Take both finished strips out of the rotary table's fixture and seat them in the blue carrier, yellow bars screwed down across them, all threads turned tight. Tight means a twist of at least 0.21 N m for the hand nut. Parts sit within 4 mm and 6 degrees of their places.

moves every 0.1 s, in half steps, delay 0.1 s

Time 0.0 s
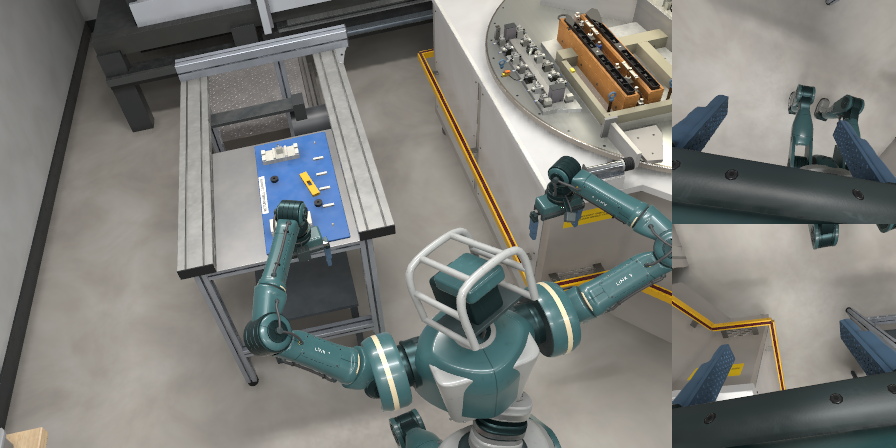C547 R601831527500600501403500474110e651790472 L436818503500600500597500526110e422781432

hold
R500496500 L500496500
R500486500e500486500 L500486500e500486500
R500472500e500470500 L500472500e500470500
R500458500e500458500 L500458500e500458500
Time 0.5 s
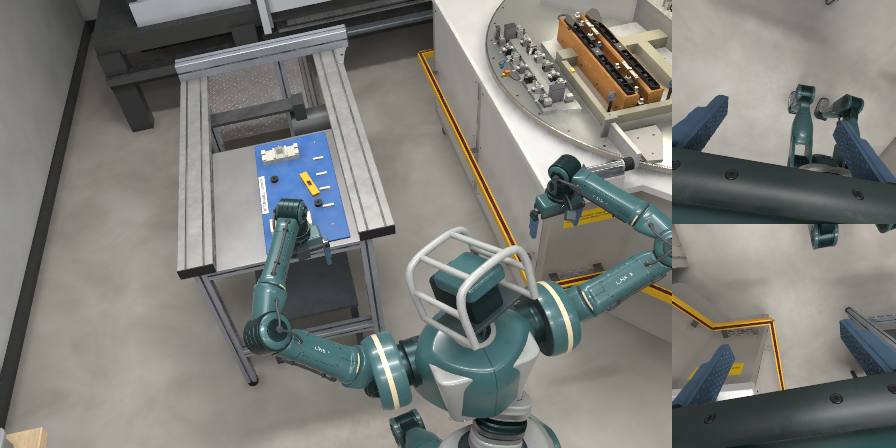C547 R601829527500600501403500474110e651789472 L436816503500600500597500526110e423780432

R500450500e497454500 L500450500e503454500
R500446500e497454500 L500446500e504454502
R500452500e497456500 L500452500e501456502
R500458500e500458500 L500458500e500458500
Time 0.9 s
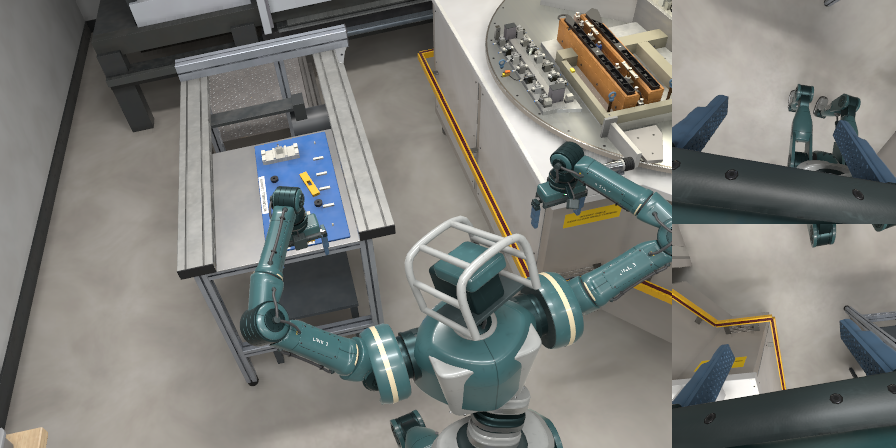C547 R601819527500600501403501474110e651779472 L436806503500600500597500526110e423770432

R500460500e500460500 L500460500e500458500
R500460500e500460500 L500460500e500460500
R500464500e501462502 L500462500e497462500
R500462500e501460502 L500462500e497460500
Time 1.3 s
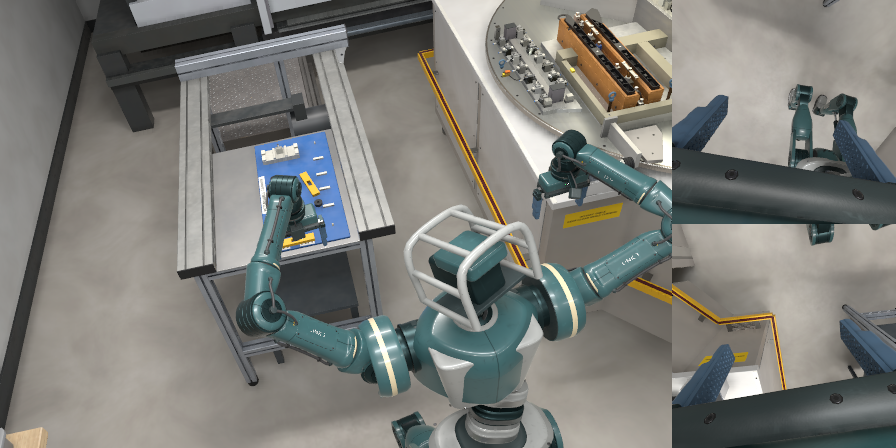C547 R601810527500600501403500474110e650771472 L436797503500600500597500526110e423762432

R500458500e500458500 L500458500e500456500
R500458500e500456500 L500458500e500456500
R500460500e500458500 L500460500e499458498
R500468500e503462500 L500468500e496462498
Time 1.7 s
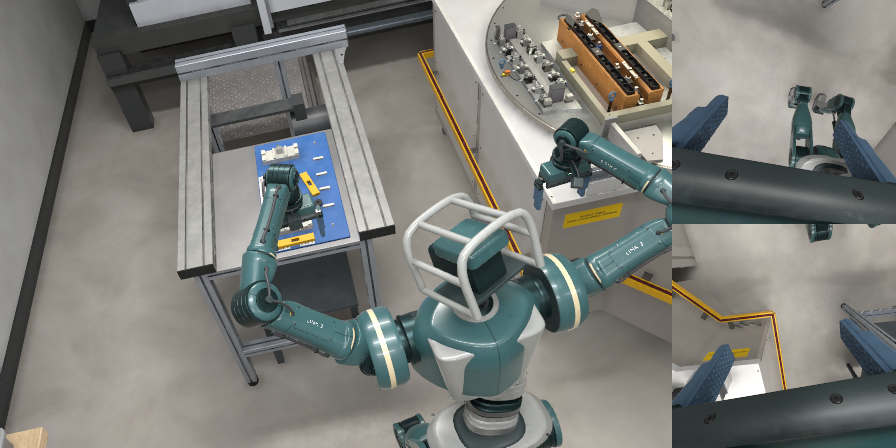C547 R601801527500600501403500474110e651762472 L436788503500600500597500526110e423753432

R500480500e503474500 L500480500e496472498
hold
hold
hold
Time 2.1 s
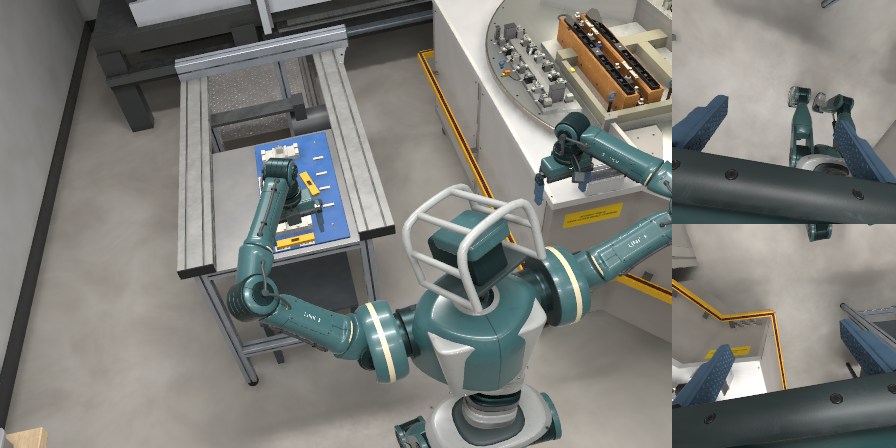C547 R601798527500600501403500474110e651756472 L436785503500600500597500526110e422747432

hold
hold
B500500501
B503499505
B506499512
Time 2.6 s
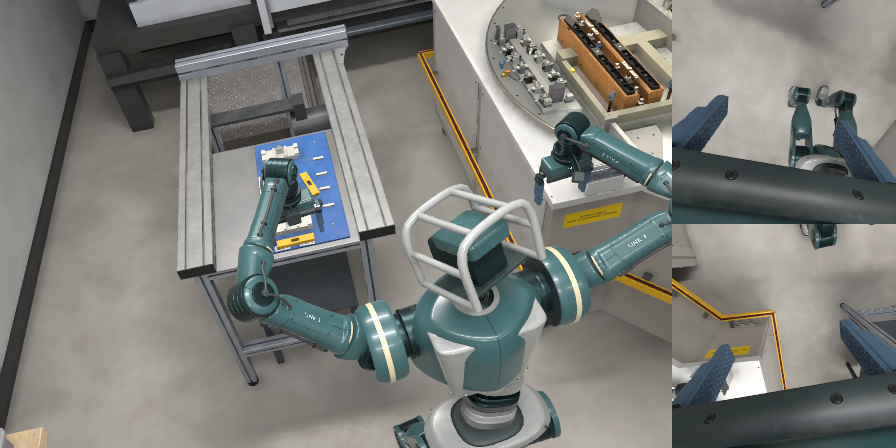C547 R601798528500600501403500474110e651756472 L436785503500600500596500526110e422747431

B510498520
B513498528
B517497535
B520496542
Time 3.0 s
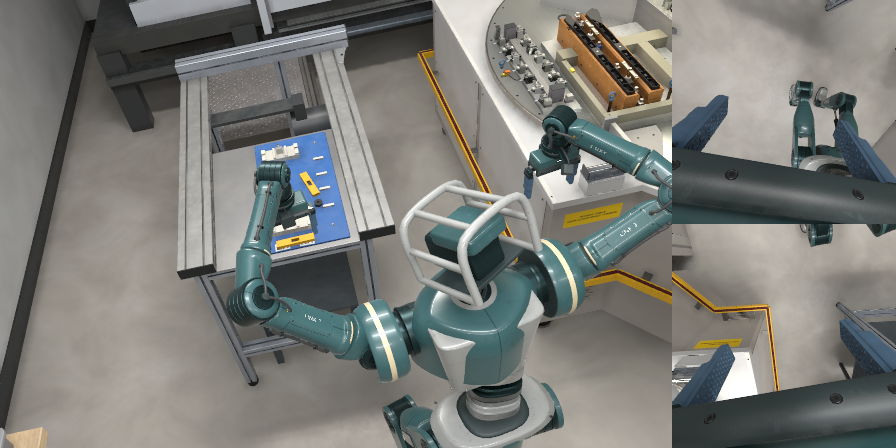C547 R595798536500600501405500468110e649756482 L431785501500600500595500533110e423747429

B523495548
B526495554
B529496560
B531496566
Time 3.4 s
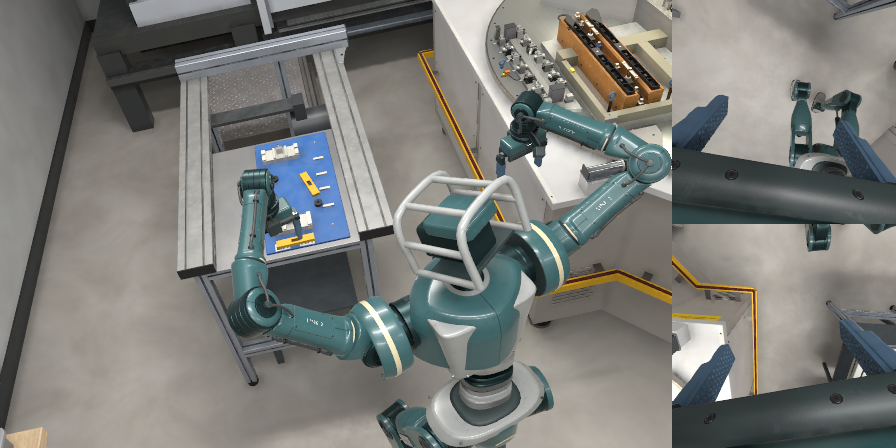C547 R578798554500600501411500454110e640756507 L422785495500600500589500546110e424747423

B533495570
B536494574
B538494578
B539494581
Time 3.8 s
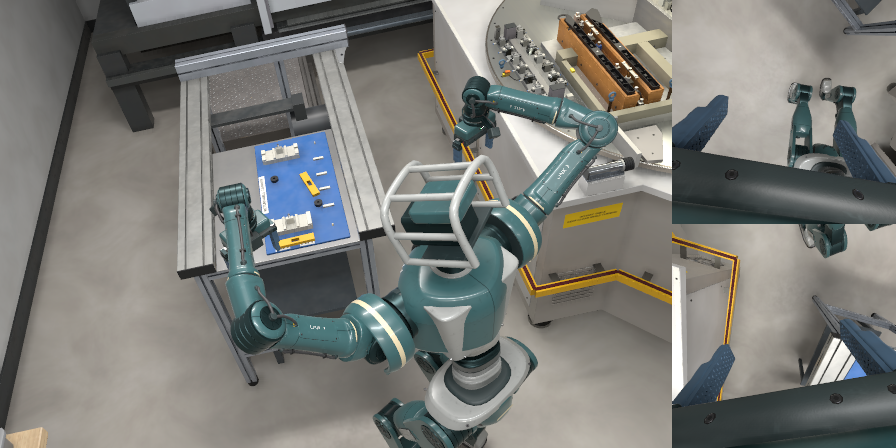C547 R550798575500600501423500436110e621756540 L410785484500600500577500564110e426747414

B539494583
B540495585
B541495586
B542494586
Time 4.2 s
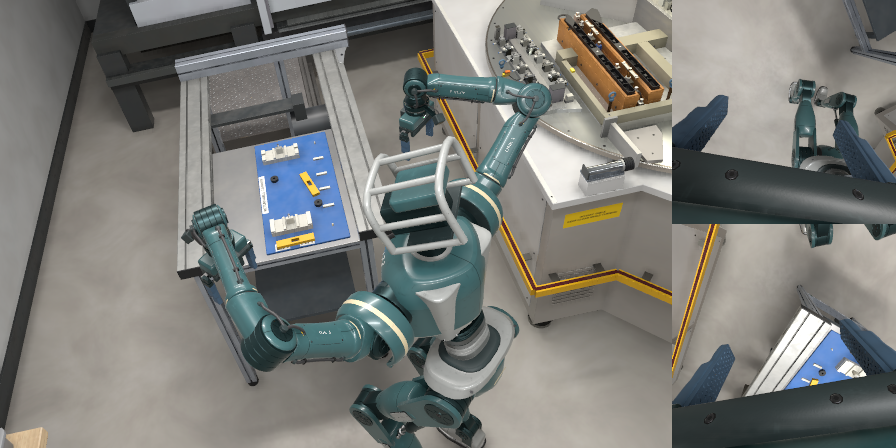C547 R513798590500600501441500419110e591756574 L399785468500600500559500581110e432747405

B542494586
B541494585
B540494583
B538494580
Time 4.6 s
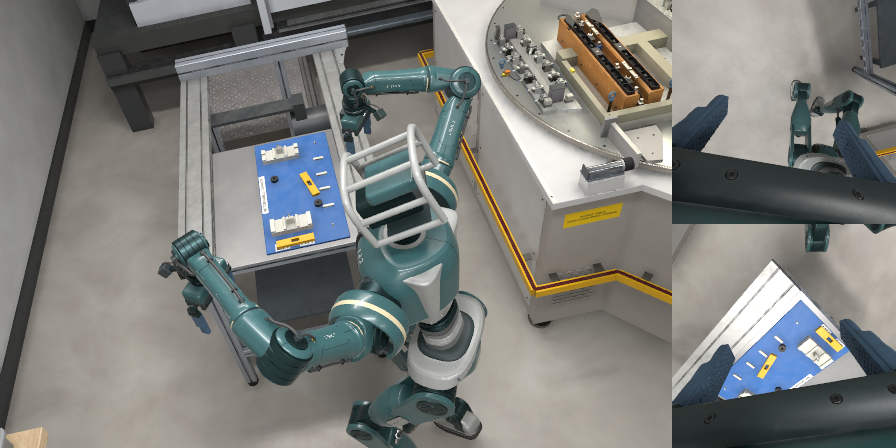C547 R471798597500600501463500407110e551756601 L392785450500600500537500593110e440747397

B537495578
B535495574
B534495570
B531495565
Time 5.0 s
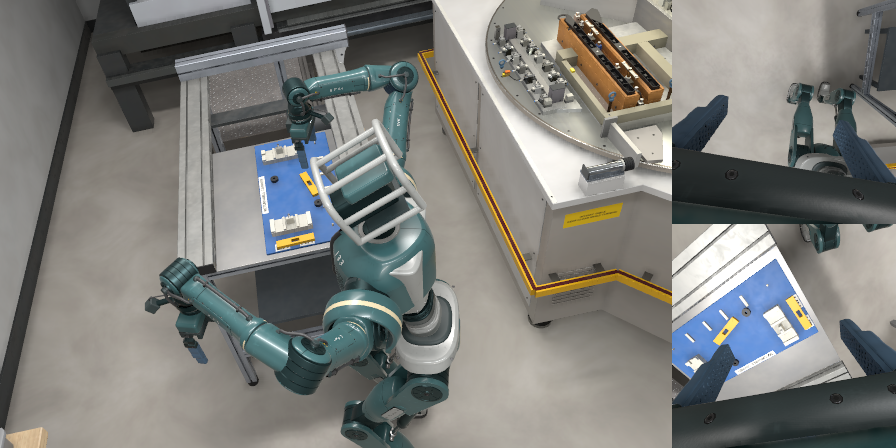C547 R434798594500600501485500401110e510756616 L390785433500600500515500599110e449747392

B528495560
B526495554
B523496548
B520497541
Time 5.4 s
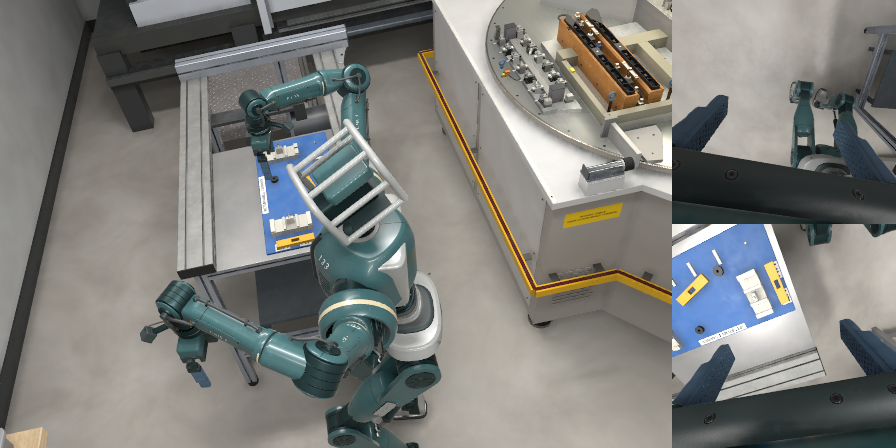C547 R407798586499600500502501400110e477756620 L391785419500600500498500600110e456747389

B516497535
B513497528
B509498520
B506499512
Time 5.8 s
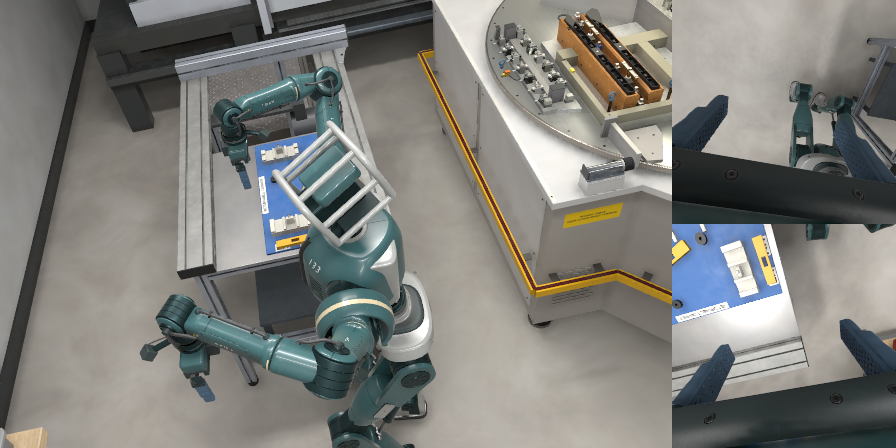C547 R393798579499600500512501401110e456756620 L392785412500600500488500599110e461747388

hold
hold
hold
hold
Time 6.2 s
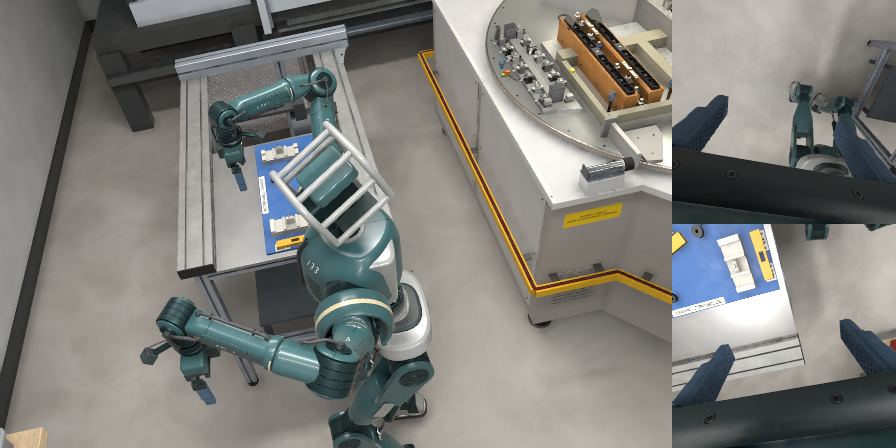C547 R391798578499600500513500401110e452756620 L393785411500600500487500599110e462747388

hold
hold
R498500504500502500500
R493500511498506501500
R487498523495512504500
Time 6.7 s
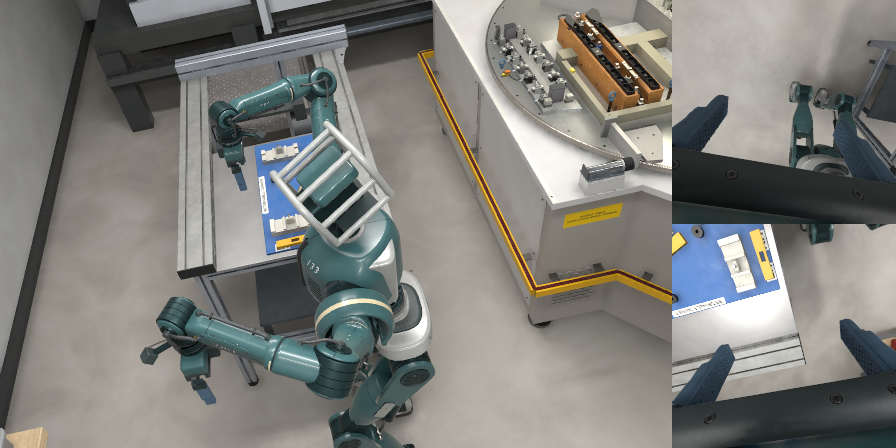C547 R391798579499600500512500401110e452756620 L393785411500600500487500599110e462747388

R483498536495520506500e512514509
R477500548493526508500e516516511
R472504562492532509500e517520512
R470508576489538509500e518528516
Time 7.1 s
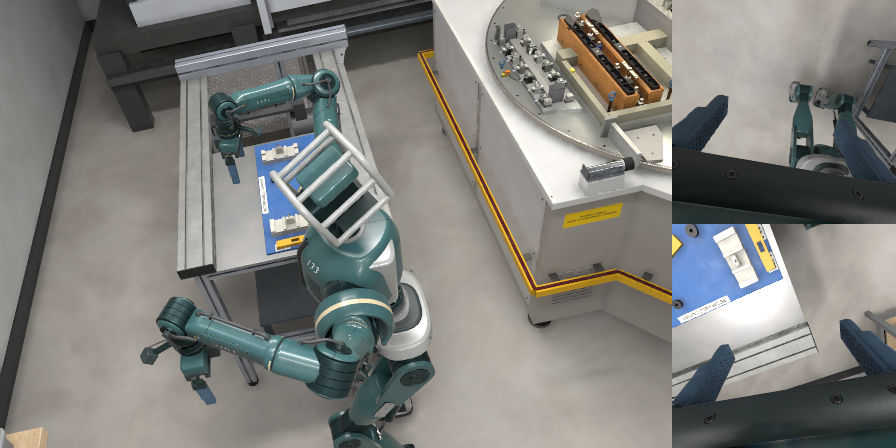C547 R386797587494600496496496400110e454759622 L393785411500600500487500599110e462747388

R472514590489544509500e516532518
R473522599489548506500
R476532610489550506500
R481542616491552505500e510546520
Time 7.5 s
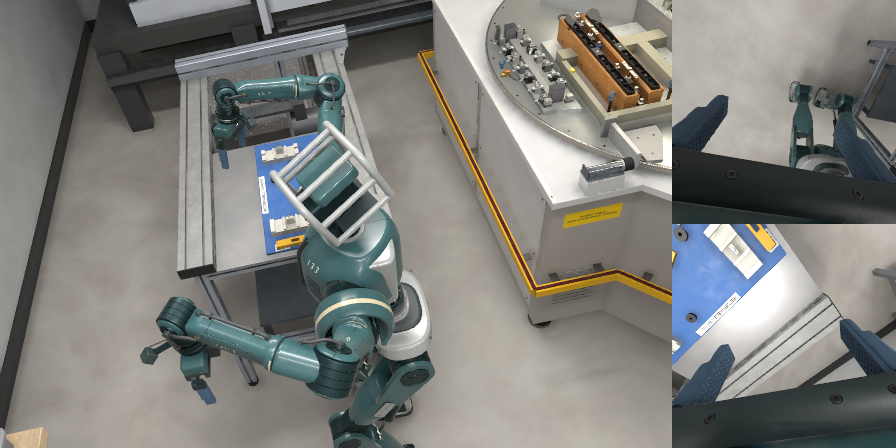C547 R380801606487599490465486407110e458766626 L393785411500600500487500599110e462747388

R489554620491552502500e509546518
R495566621493554498500e506548518
R502576617494552495500e502548516
R509584609495550491500e498548514
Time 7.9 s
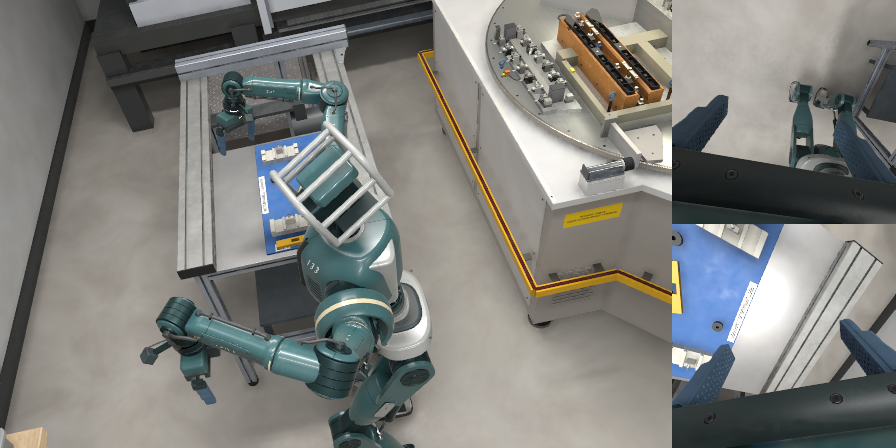C547 R377813631482598489433480428110e460776630 L393785411500600500487500599110e462747388

R516588602497548490500e493546513
R520588594500544487500e493542511
R522586584502540486500e489538509
R524582573503536485500e489536506
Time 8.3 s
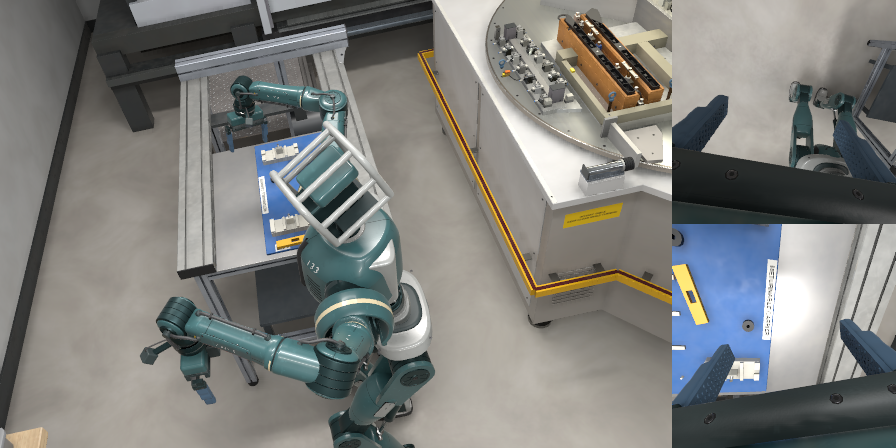C547 R380831652486599492412484455110e459786633 L393785411500600500487500599110e462747388

R525576562505530486500e491532505
R525566554506526488500e488524504
R523556546506522488500e490524503
R520544535504518489500e487518503
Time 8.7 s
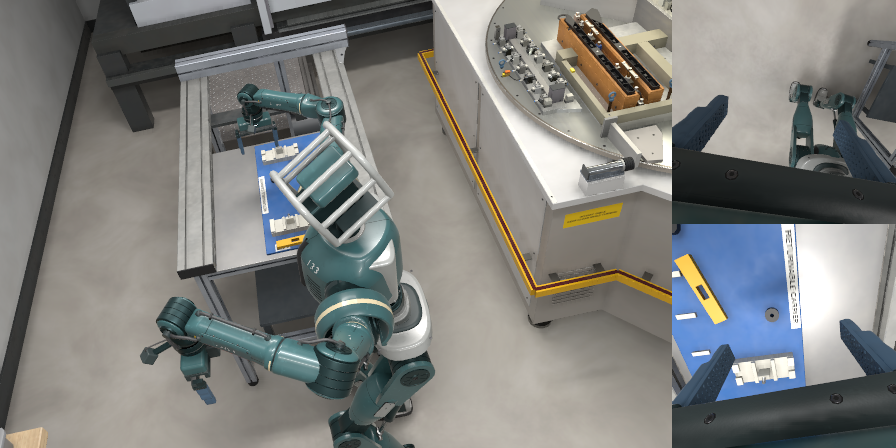C547 R385846665495600497403494475110e456792634 L393785411500600500487500599110e462747388

R514532525504512492500e493512501
R512522519505508494500e496510501
R506512511503506498500
hold
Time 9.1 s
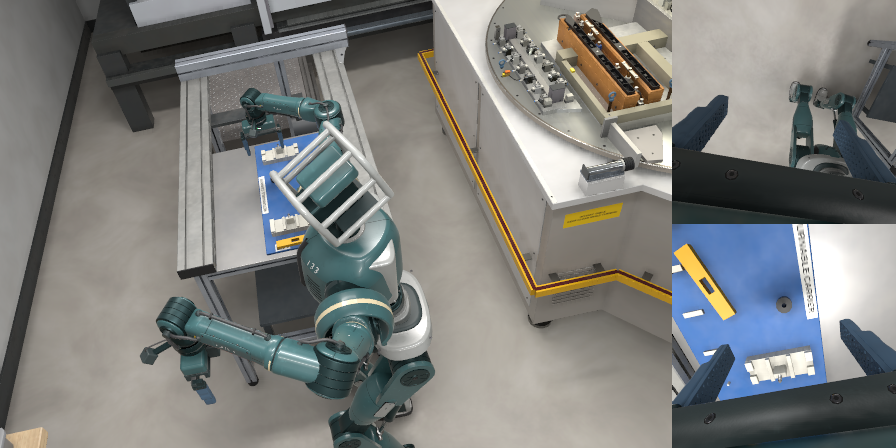C547 R388852671500600500401500483110e454795634 L393785411500600500487500599110e462747388

hold
hold
R502518499500500500460
R503540500500500500460
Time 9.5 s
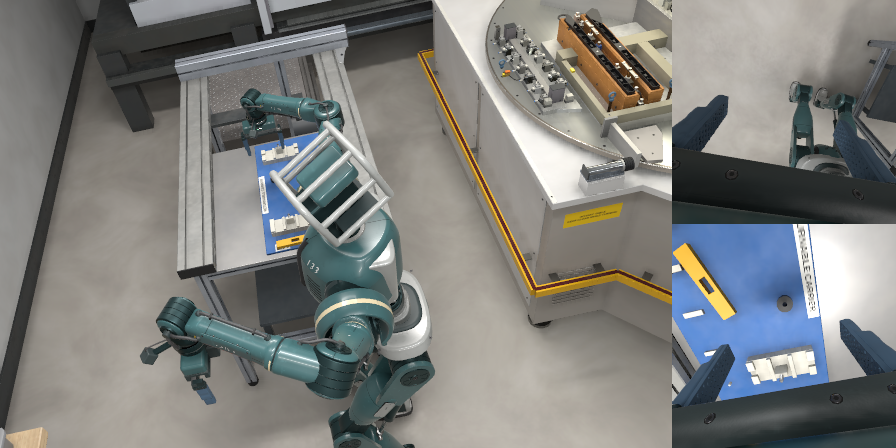C547 R388853671500600500401500484110e454796634 L393785411500600500487500599110e462747388

R501568502502500499460
R500584500502500499460
R500574500500500500460
R501552502500500500462
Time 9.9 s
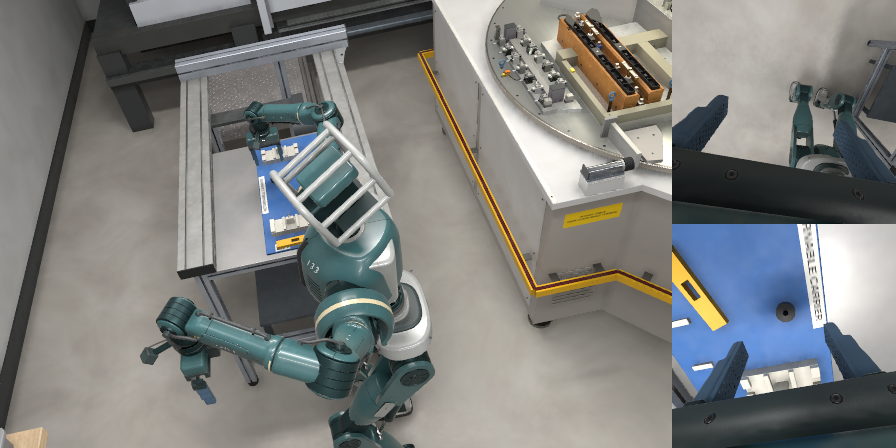C547 R388868670501600500401501484075e453796634 L393785411500600500487500599110e462747388

R501526502
hold
hold
hold
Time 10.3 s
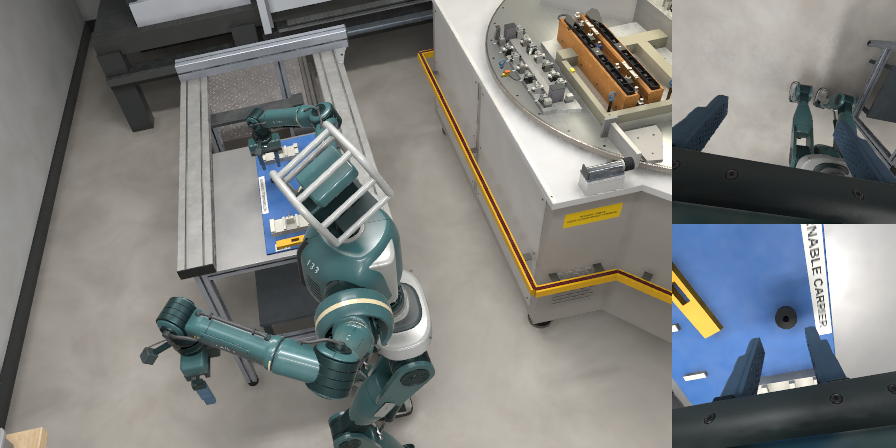C547 R389873671500600500401500484042e451797634 L393785411500600500487500599110e462747388

R499516498
R498534497
R496550498500502500500
R497558500
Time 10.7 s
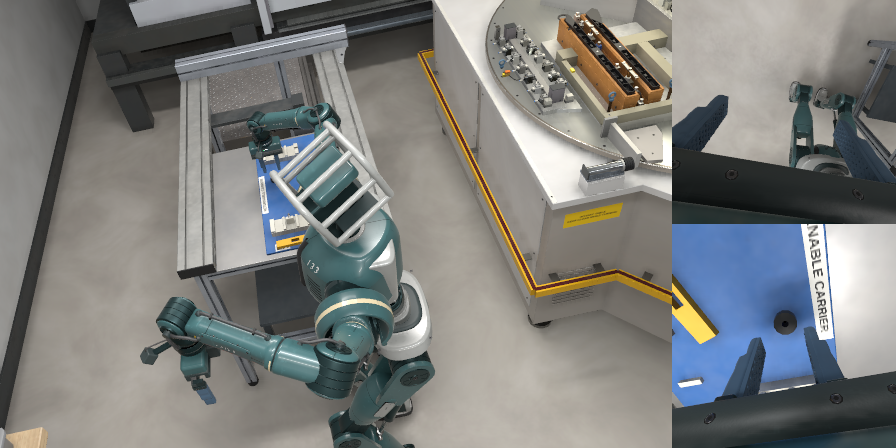C547 R388878670500600500401500484042e450798634 L393785411500600500487500599110e462747388

R497552500
R499540498
R500526500
R500516500
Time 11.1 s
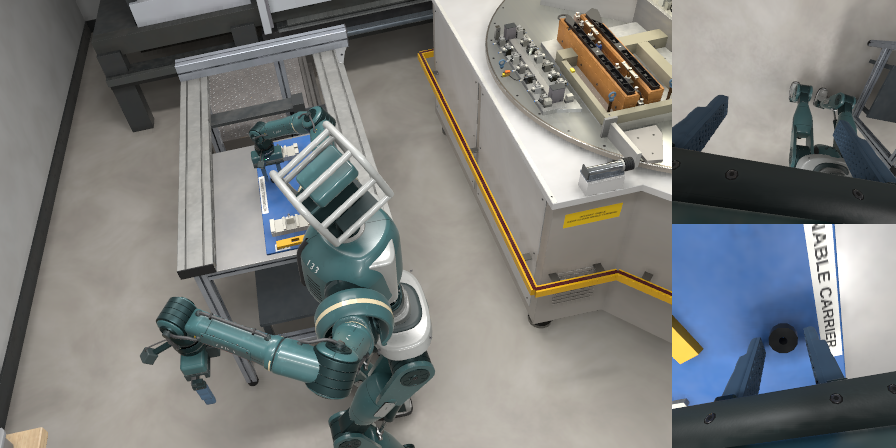C547 R388888670500600500401500485042e445800634 L393785411500600500487500599110e462747388

hold
R500502500
hold
R500500500501500502477
hold
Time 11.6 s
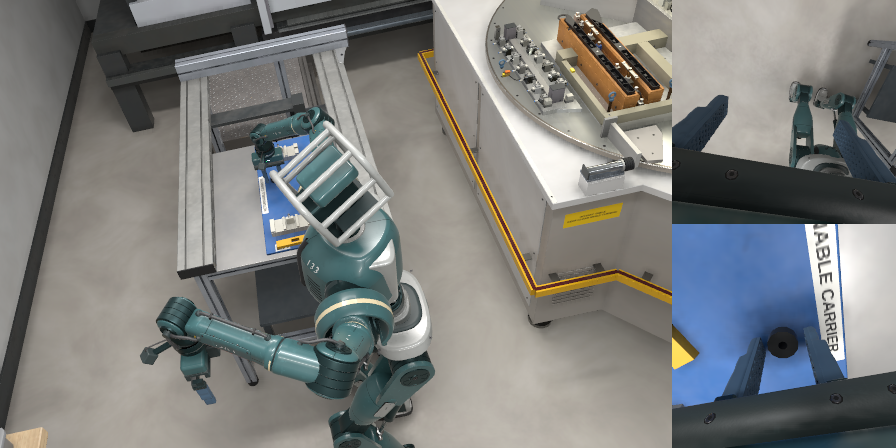C547 R388889670500600500401500485042e445801634 L393785411500600500487500599110e462747388

R501500502500500500500
R500500500
hold
hold
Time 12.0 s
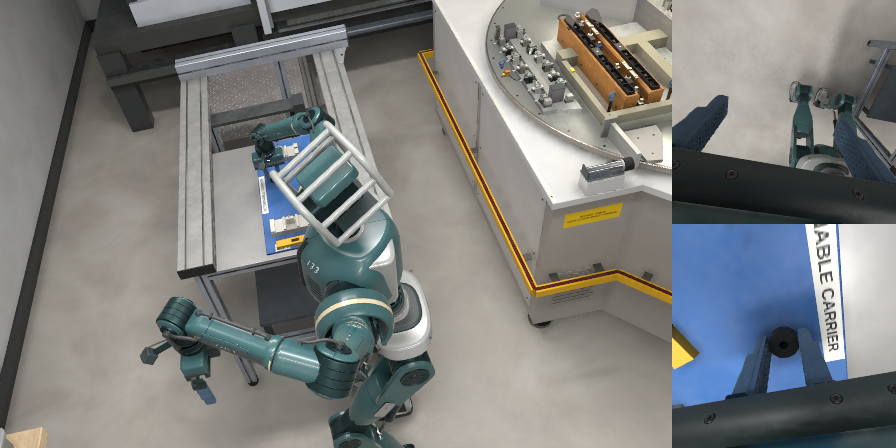C547 R388889670500600500401500485029e445801634 L393785411500600500487500599110e462747388

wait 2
R504494502
R511488504
R525486513
R538490519
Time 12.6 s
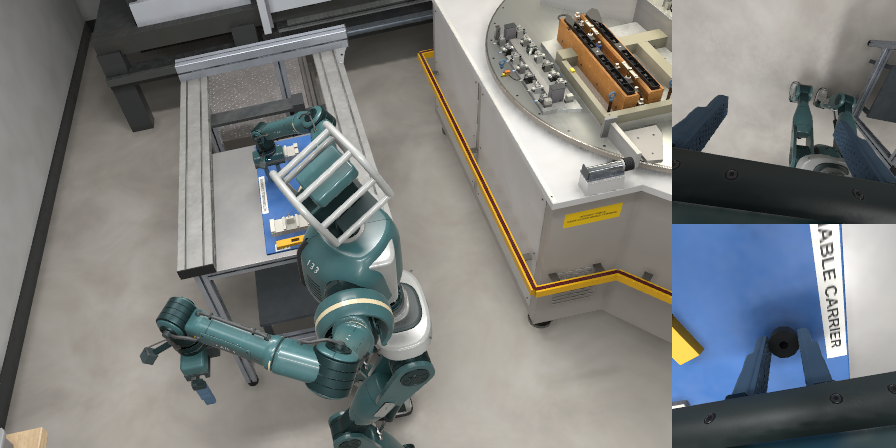C547 R389888671500600500401500485029e446800634 L393785411500600500487500599110e462747388

R538500519
R527512512
R513514507
R505510504
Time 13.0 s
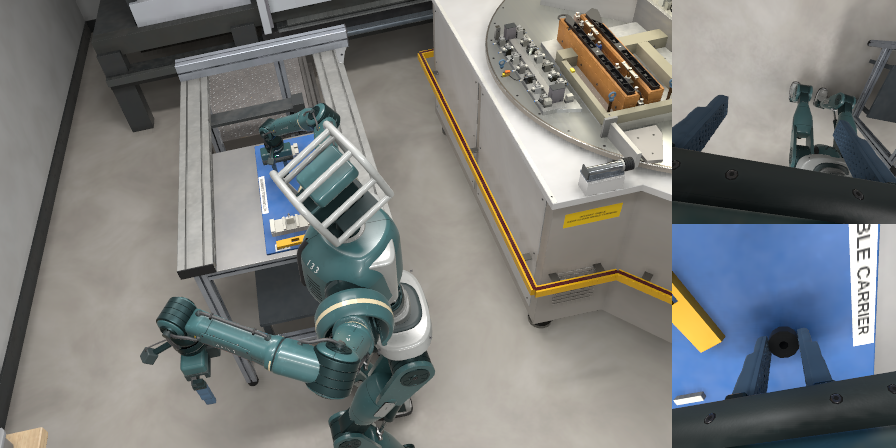C547 R396888674500600500401500485029e449798634 L393785411500600500487500599110e462747388

R500506500
R500502500
hold
hold
R500502500500500500510
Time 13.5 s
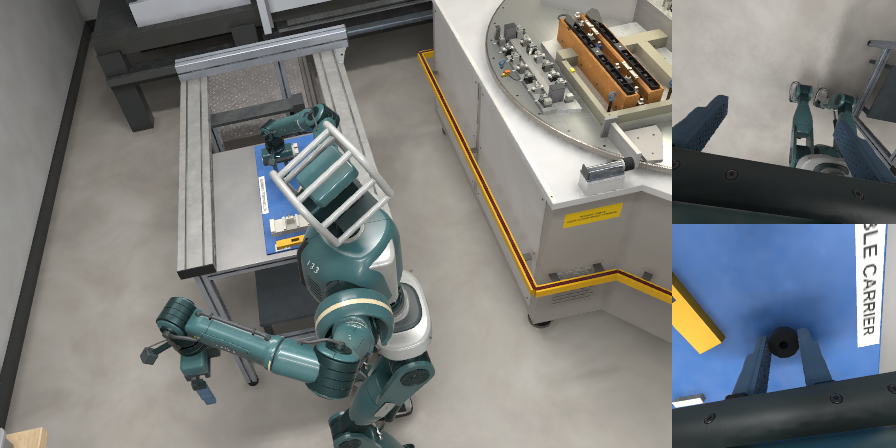C547 R396889674500600500401500485029e449798634 L393785411500600500487500599110e462747388

hold
R500500500
hold
R500494500500500500503
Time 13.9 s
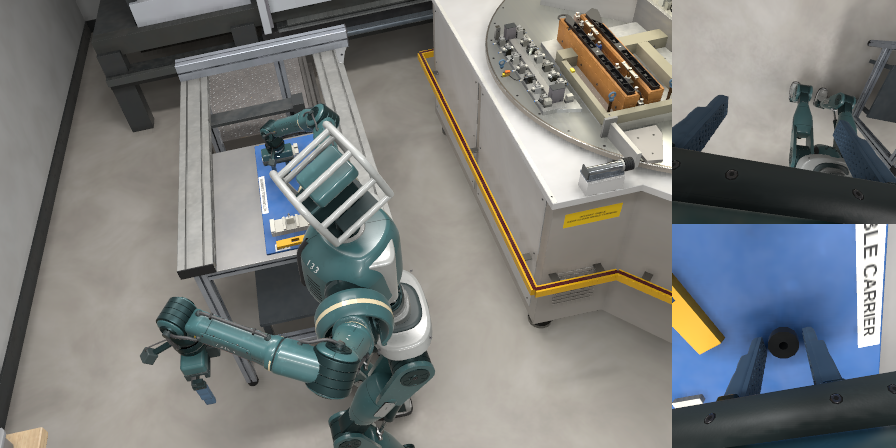C547 R396889674500600500401500485039e449798634 L393785411500600500487500599110e462747388

R500486500
R502470496500496500500
R503450490500490500500
R505436481500478500500e544482498
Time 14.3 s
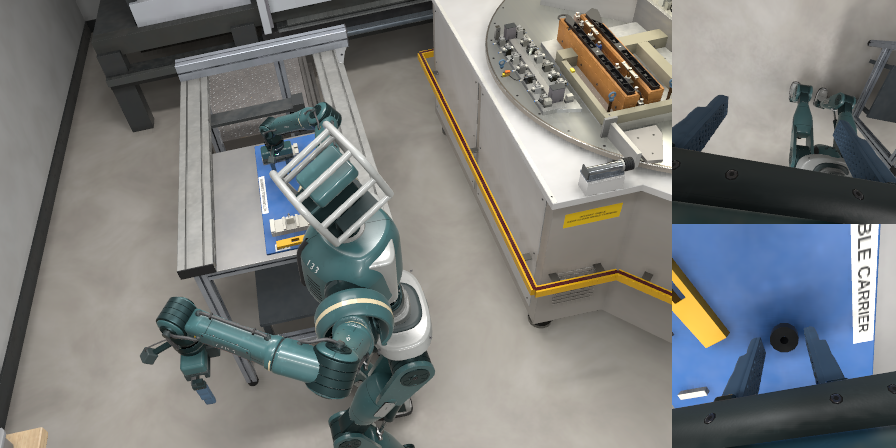C547 R397885674500600500401500483042e451797634 L393785411500600500487500599110e462747388

R509432465497462500500
R509440460497456500500
R509456465499462498500
R506476478500476500500
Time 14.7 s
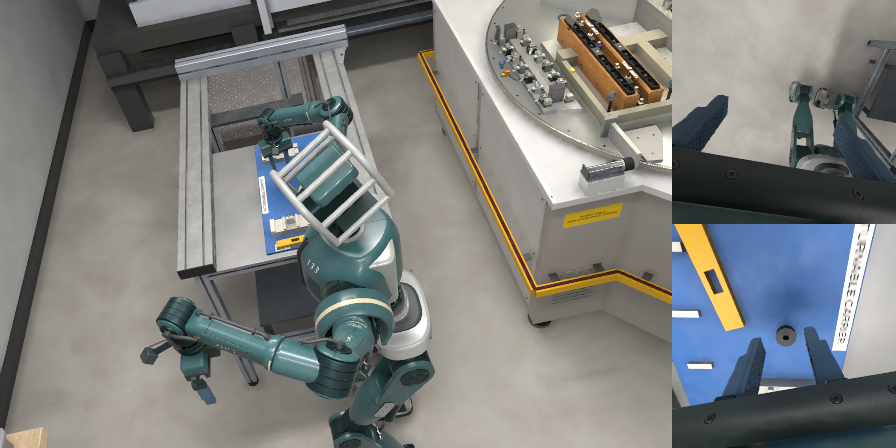C547 R398871667500600500409500458042e460793634 L393785411500600500487500599110e462747388

hold
hold
R498500501
hold
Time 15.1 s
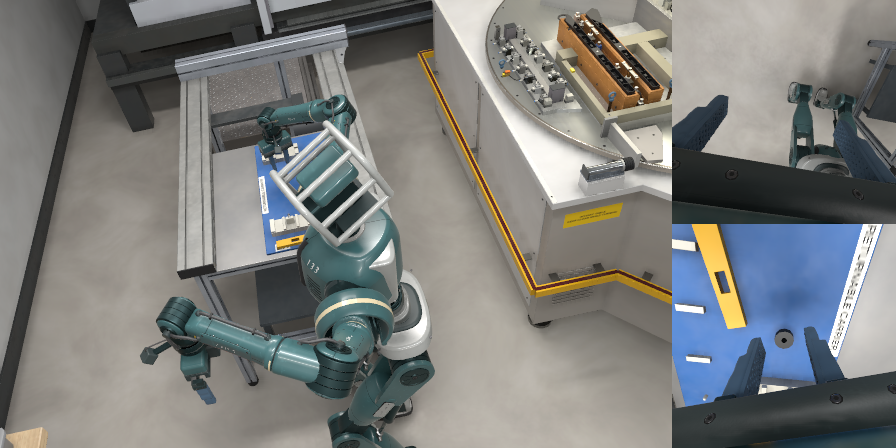C547 R399869665500600500413500452042e463791633 L393785411500600500487500599110e462747388

B498502498
B493509491
B488518483
R503496498500500500500 B484524477
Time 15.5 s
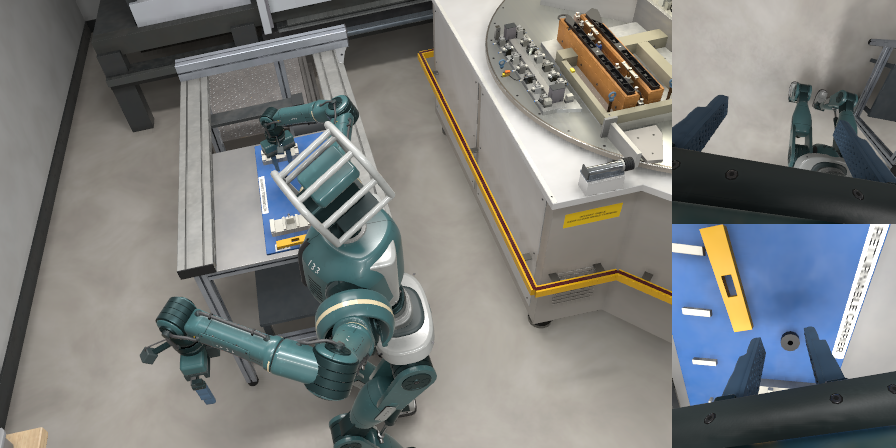C547 R403870665500600500412500453042e465791632 L393785411501600500489500599110e462747387

B483525477
B486520481
B492511489
hold
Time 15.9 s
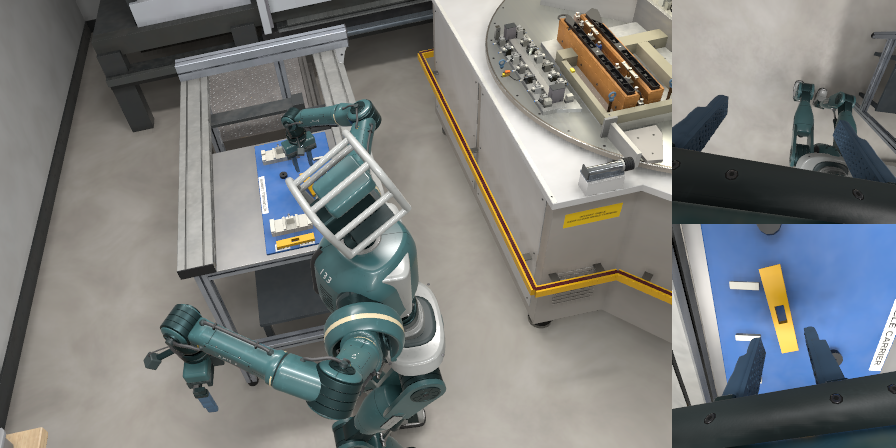C547 R421869660500600500409500459042e481791624 L396785406500600500495500600110e463747379

hold
hold
hold
hold
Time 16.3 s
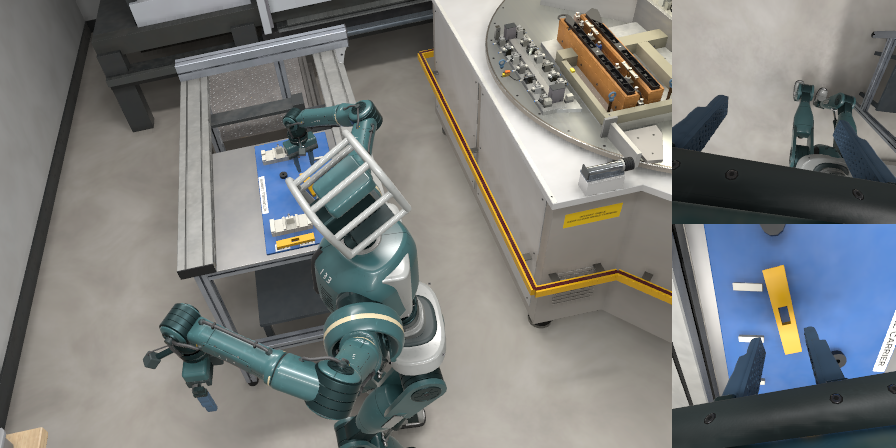C547 R421869660500600500409500459042e483791623 L395785407500600500495500600110e463747378

hold
R498504501
R498520504
R496540508
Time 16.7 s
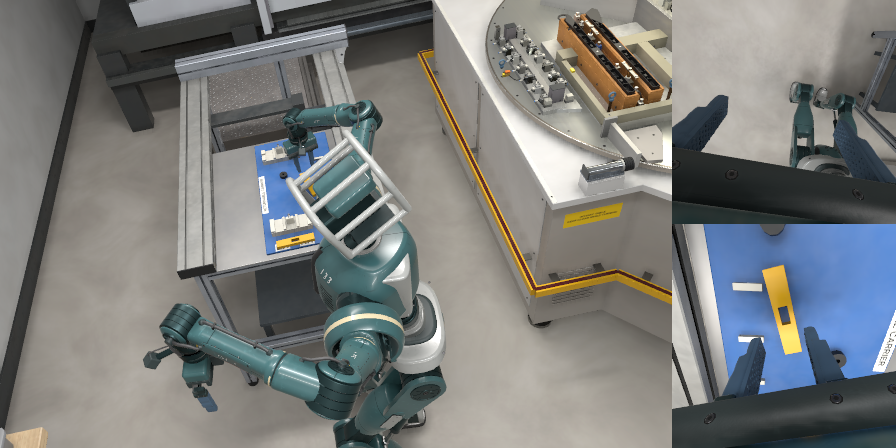C547 R421870660500600500409500459042e482791623 L395785407500600500495500600110e463747379

R494564512
R493576513
R495568509
R498548504
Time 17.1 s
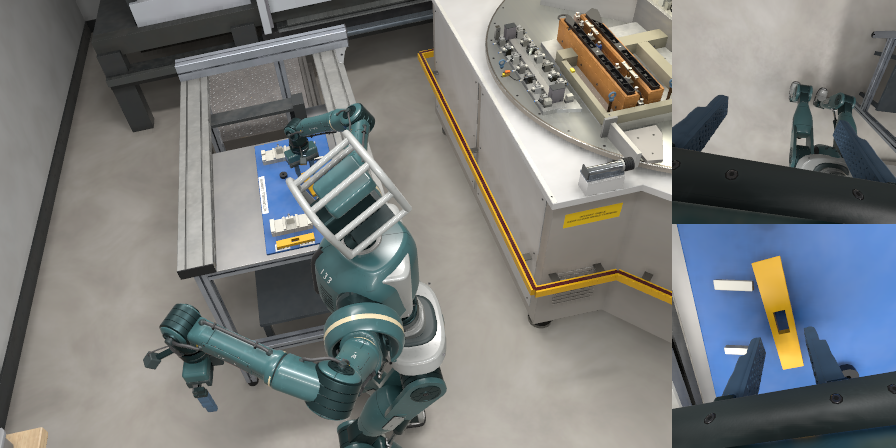C547 R420884662500600499409500459042e476794624 L395785407500600500495500600110e463747378

R501530502
R500518500
R501508502
hold
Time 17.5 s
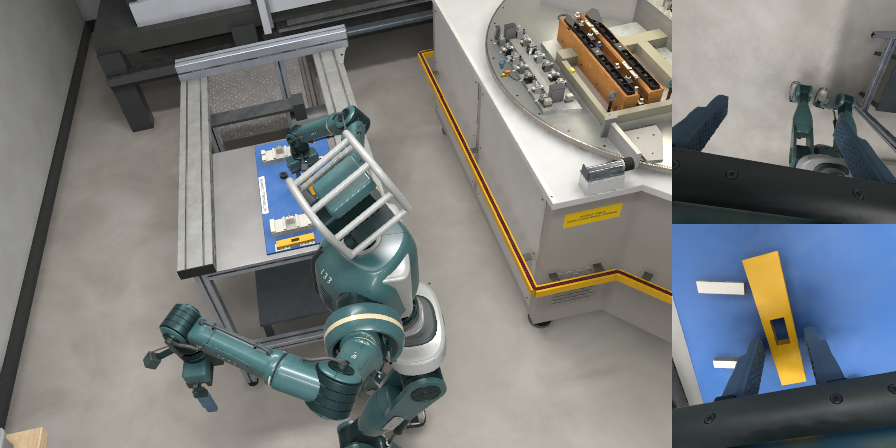C547 R420890663500600499409500459042e472797625 L395785407500600500495500600110e463747378

R500500500
R500500500500500500476
hold
hold
